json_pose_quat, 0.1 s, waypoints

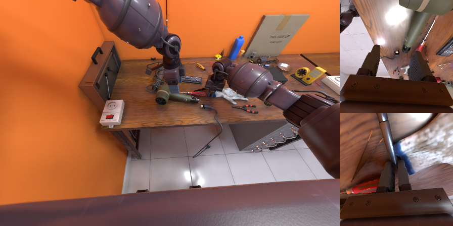R 711 -287 16, -1 0 -100, -46 -89 0, 10. L 633 -60 157, -6 -20 -98, 96 -28 0, 60. Camera 236 -5 511, 57 -4 -82, -6 -100 0
{"right": {"position": [0.711, -0.287, 0.016], "rotation": [0.001, 0.972, -0.236, -0.003], "gripper": 0.010}, "left": {"position": [0.633, -0.060, 0.157], "rotation": [0.062, 0.795, 0.598, -0.085], "gripper": 0.060}}

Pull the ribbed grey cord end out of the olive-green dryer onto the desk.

{"right": {"position": [0.708, -0.287, 0.020], "rotation": [0.001, 0.972, -0.237, -0.003], "gripper": 0.000}, "left": {"rotation": [0.062, 0.793, 0.601, -0.085]}}
